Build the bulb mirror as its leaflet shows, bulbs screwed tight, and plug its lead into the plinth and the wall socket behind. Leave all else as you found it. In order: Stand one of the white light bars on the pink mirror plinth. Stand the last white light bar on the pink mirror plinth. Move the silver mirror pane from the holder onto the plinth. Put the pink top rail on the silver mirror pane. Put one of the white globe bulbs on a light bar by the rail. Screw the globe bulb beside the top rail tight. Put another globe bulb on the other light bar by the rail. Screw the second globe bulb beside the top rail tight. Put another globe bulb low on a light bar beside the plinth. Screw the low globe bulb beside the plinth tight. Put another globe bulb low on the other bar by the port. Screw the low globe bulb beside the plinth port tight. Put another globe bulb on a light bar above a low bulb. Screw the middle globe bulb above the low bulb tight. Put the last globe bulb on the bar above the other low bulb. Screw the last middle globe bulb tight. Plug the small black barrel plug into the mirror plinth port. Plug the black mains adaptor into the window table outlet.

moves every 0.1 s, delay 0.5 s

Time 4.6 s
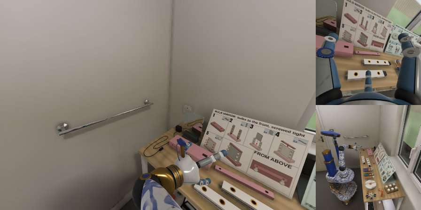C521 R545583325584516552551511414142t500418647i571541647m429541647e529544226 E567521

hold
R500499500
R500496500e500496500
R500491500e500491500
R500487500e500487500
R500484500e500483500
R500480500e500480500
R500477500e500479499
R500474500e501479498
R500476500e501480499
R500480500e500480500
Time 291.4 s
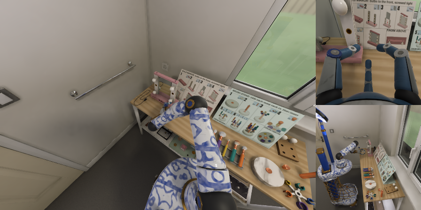C550 R530662385561514578566545440046t500469647i527515646m473515647e539591327 E522550

B494441500
B494441500
B494445499
B495447500
B495450500
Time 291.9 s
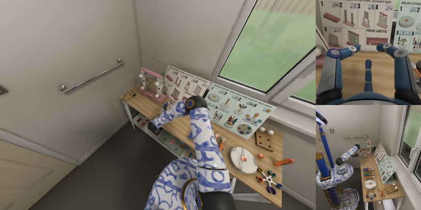C550 R530662385561514578566546440046t500469647i527515646m473515647e538591327 E522550

B495454500
B496459500
B496463500
B497467499
B497473499
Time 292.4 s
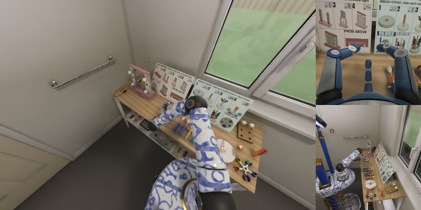C550 R530662385561514578566546440046t500469647i527515646m473515647e539591327 E522550

B498478500
B499485500
B499491500
B499496500
hold
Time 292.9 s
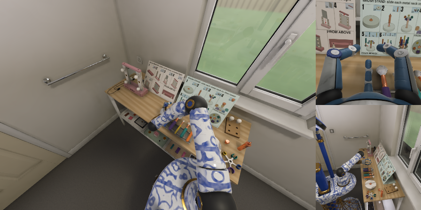C550 R530662385561514578566546440046t500469647i527515646m473515647e541591326 E522550

hold
R507490499497498497500e498481494
R515478496493496493500e501465488
R522469493490495490500
R528465491488493487500
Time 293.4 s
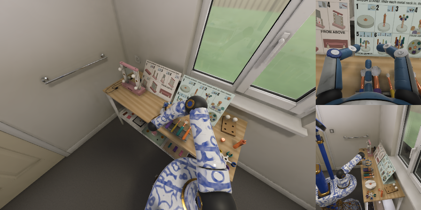C550 R530662385561514578566545440046t500469647i527515646m473515647e541591326 E522550

R536462486485491485500
R542462482482491483500
R547467478481490483500
R550473476480489484500
R552481475479488485500
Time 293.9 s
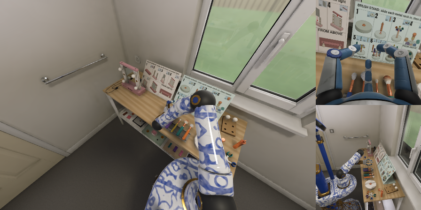C550 R537652383557516580575530441046t500469647i527515646m473515647e544578321 E522550

R554487474479487487500
R555494476478487489500
R557500478477486490500
R556507481477485492500
R557512484477485494500
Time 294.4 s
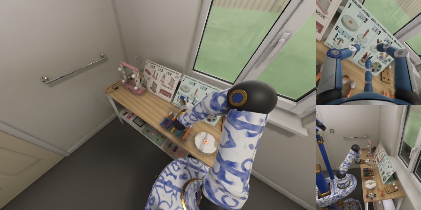C550 R561635371547529584588485456046t500469647i527515646m473515647e557548296 E522550

R557517488477485497500e531505487
R556521492477484498500
R558524497478484499500
R556525501480485500500
R555527504481485500500
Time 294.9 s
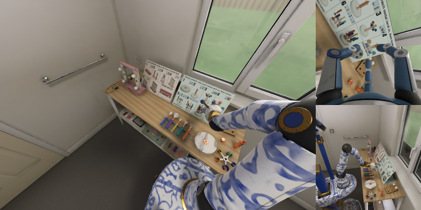C550 R592636359533555577589455493046t500470647i527515646m473515647e561534268 E522550

R553529508481486500500
R549531512482488499500
R546532515483489497500
R543531517484489495500
R538528518485490495500
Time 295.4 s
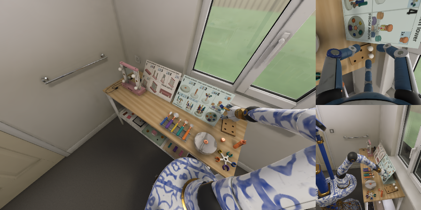C550 R623649356515582556583459538046t500470647i527515646m473515647e588543263 E522550

R530523518487492496500
R525520516488493497500
R520517514490495498500
R514513512493496498500
R507506508496498498500
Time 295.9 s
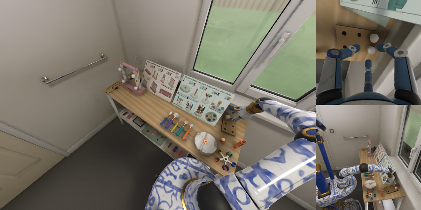C550 R647665361508595531571473565046t500470647i527515646m473515647e611571275 E522550

hold
hold
hold
hold
hold
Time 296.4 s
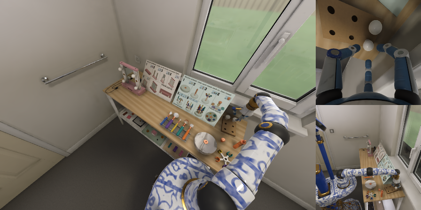C550 R661676367507599511561487578046t500470647i527515646m473515647e610597295 E522550

hold
R499500501
hold
hold
R500499500
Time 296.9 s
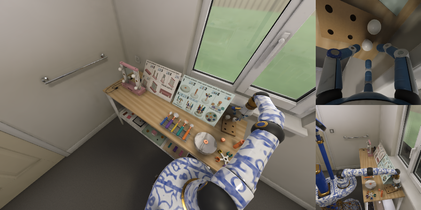C550 R662676368508599511561486578046t500470647i527515646m473515647e609599297 E522550

hold
R500503500500499499500
R501510500501498499500
R502515499
R501517499
R500515500
R500511501
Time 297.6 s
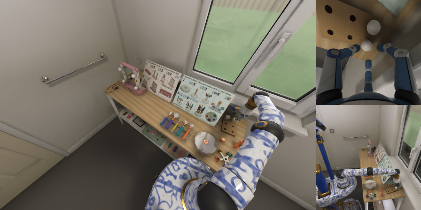C550 R661676369509599511561486578046t500470647i527515646m473515647e609599297 E522550

R500507500
R500503500
hold
hold
hold
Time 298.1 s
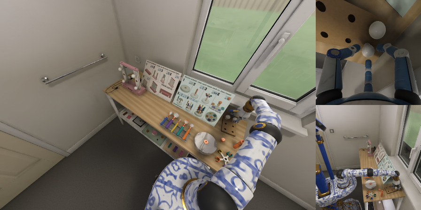C550 R662684368509599511560485579046t500470647i527515646m473515647e610602297 E522550

hold
hold
R501500499
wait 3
R499500500t500505500i496498500m504497500
hold
R499500500t500505500i496498500m504497500
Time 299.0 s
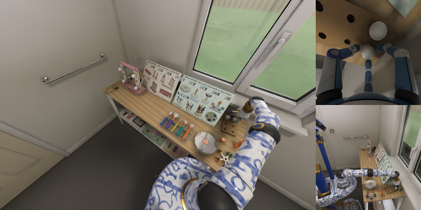C550 R662685368509599512560485579046t500470647i527515646m473515647e610604298 E522550

Rt500505500i496498500m505498500
Rt500505500i496498500m505498500
Rt500505500i496498500m505498500
Rt500501500i499500500m501499500
Rt500504498i494496497m506496497
Rt500508496i489493495m511493494
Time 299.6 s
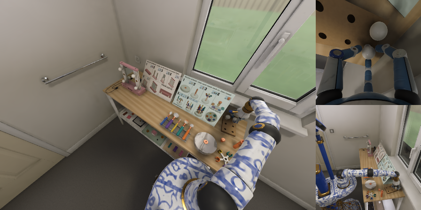C550 R662685368509599512560485579037t500474647i524514646m477513647e610603297 E522550

R500498500t500511495i486492493m514492492
R500491500m513492494
R500482500
R499471499501500499500
R496464496i487493494
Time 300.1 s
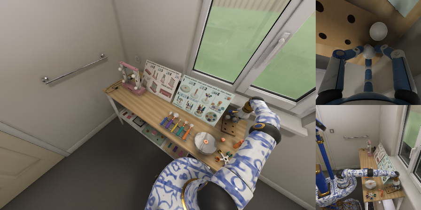C550 R662685368509599512560485579031t500478647i521513647m480512647e610603297 E522550

R490462489502500498500
R483465482504500496500e501444466
R479466477505500495500
R478467476506500496500
R478469477506500496500
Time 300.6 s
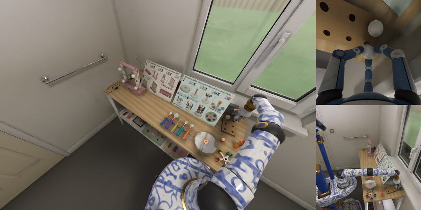C550 R662678368510599512560484579028t500479646i520511646m481511646e610597296 E522550

R479470478505500496500
R482475481504500497500
R487481485503500498500
R493489492
R497496498500500500500
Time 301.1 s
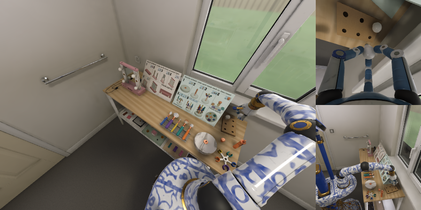C550 R653659359518596520558473577028t500479646i520511646m481511646e607569279 E522550

hold
hold
hold
B500503500
B500510500
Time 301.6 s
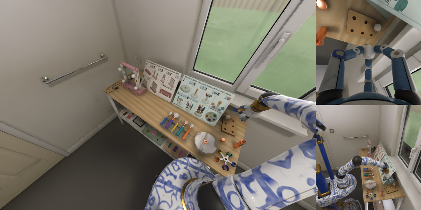C550 R645647350524593527556464574028t500479646i520511646m481511646e598552269 E522550

B499517500
B499523500
B499530500
B499536500
B498541500
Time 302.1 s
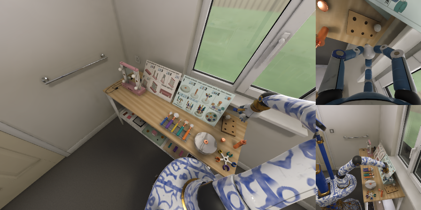C550 R644647350524593527556464574028t500479646i520511646m481511646e597552268 E522550

B498545500
B498548501
B498551501
B498555500
B499555500
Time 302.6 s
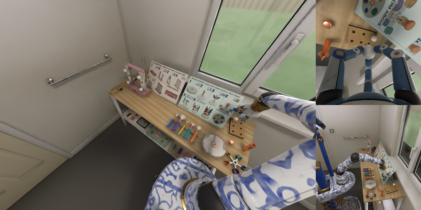C550 R645647350524593527556464574028t500479646i520511646m481511646e600552267 E522550

B499554500
B498555500
B498553500
B498549500
Rm512491494 B498545501
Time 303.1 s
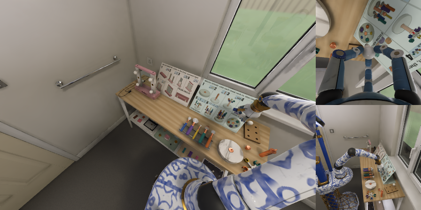C550 R645647350524593527556464574028t500479646i520511646m481511646e601552267 E522550

B498541501
B499536500
B499530500
B499524500
R501500499 B499518500
